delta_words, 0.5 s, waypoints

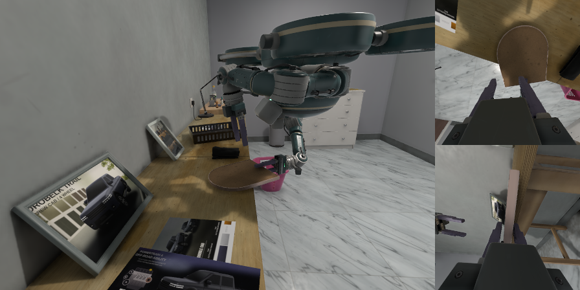R 153 401 825, -93 0 -36, 0 100 0, 24. L 73 227 714, 16 99 5, -34 1 94, 50. Camera 409, -2 32 95, 100 5 0

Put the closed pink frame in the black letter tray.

R left 2 down 1 near 1 tipaway 0 close 24 L right 0
